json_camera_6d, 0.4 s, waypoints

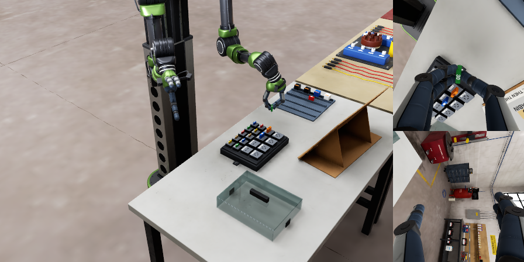R -72 -104 1361, 23 69 -69, 0 -70 -71, 126, tips 0 -75 146, 12 74 147, -12 74 147. L 360 -118 1876, -4 80 60, 99 13 -10, 3, tips 0 10 144, 12 -9 146, -12 -9 146. Base. Camera 1966, -4 -81 -58
{"right": {"position": [-0.072, -0.104, 1.361], "rotation": [0.974, -0.162, 0.159, 0.000, -0.703, -0.711], "gripper": 0.126, "thumb": [0.000, -0.075, 0.146], "index": [0.012, 0.074, 0.147], "middle": [-0.012, 0.074, 0.147]}, "left": {"position": [0.360, -0.118, 1.876], "rotation": [0.157, -0.590, 0.792, 0.987, 0.129, -0.099], "gripper": 0.003, "thumb": [0.000, 0.010, 0.144], "index": [0.012, -0.009, 0.146], "middle": [-0.012, -0.009, 0.146]}, "base": [0.000, 0.000, 0.000]}

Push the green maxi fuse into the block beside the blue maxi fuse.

{"right": {"position": [-0.072, -0.103, 1.360], "rotation": [0.974, -0.161, 0.160, 0.001, -0.703, -0.712], "gripper": 0.126, "thumb": [0.000, -0.075, 0.146], "index": [0.012, 0.074, 0.147], "middle": [-0.012, 0.074, 0.147]}, "left": {"position": [0.275, -0.018, 1.752], "rotation": [0.592, -0.490, 0.640, 0.805, 0.394, -0.443], "gripper": 0.000, "thumb": [0.000, -0.012, 0.132], "index": [0.012, 0.009, 0.136], "middle": [-0.012, 0.009, 0.136]}, "base": [0.000, 0.000, 0.000]}
